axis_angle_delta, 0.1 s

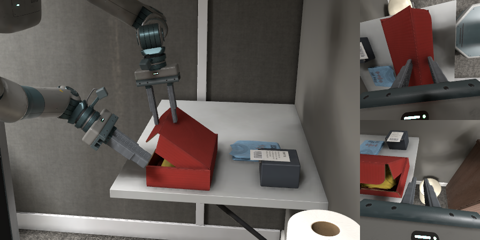R 520 -229 123, 79 6 -60, -1 -99 -11, 22. L 544 -7 161, 16 0 -99, -99 0 -16, 47. Base. Camera 768 -1348 634, -13 94 -33, 99 13 0

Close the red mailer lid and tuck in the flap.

right position: 4.4 -1.2 0.7; rotation: 0.15 0.98 0.14 10.9
left position: 0.0 0.0 -0.1; rotation: -0.14 -0.96 0.24 0.1; gripper: 4.7
base: 0.0 0.0 0.0
